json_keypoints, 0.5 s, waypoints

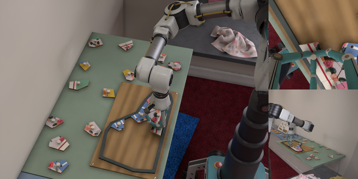R 413 79 40, 0 0 -100, 44 -90 0, 9, tips 0 -10 199, 10 6 200, -10 6 200. Base. Camera 378 1156 1420, 9 -67 -73, -99 -13 1
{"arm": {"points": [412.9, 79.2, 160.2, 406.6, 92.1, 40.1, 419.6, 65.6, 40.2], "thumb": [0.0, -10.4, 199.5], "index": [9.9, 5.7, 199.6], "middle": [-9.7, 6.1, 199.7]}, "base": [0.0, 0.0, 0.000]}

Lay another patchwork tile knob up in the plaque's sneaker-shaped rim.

{"arm": {"points": [409.5, 76.5, 151.3, 405.4, 85.2, 31.2, 414.2, 67.2, 31.3], "thumb": [0.0, -7.9, 198.5], "index": [5.9, 3.7, 198.1], "middle": [-5.7, 3.6, 198.2]}}
